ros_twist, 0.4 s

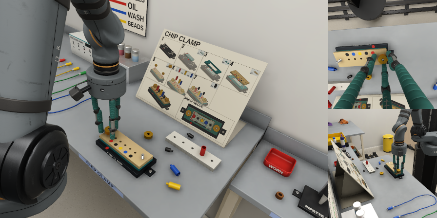R 323 -331 51, -1 0 -100, 43 90 0, 37. Base. Camera -195 -233 502, 72 -39 -57, -40 -91 10

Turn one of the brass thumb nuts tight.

twist: {linear: {x: 0.001, y: 0.001, z: 0.000}, angular: {x: 0.02, y: 0.00, z: 2.24}}
gripper: {position: 0.037}
cmd_vel: {linear: {x: 0.000, y: 0.000}, angular: {z: 0.000}}
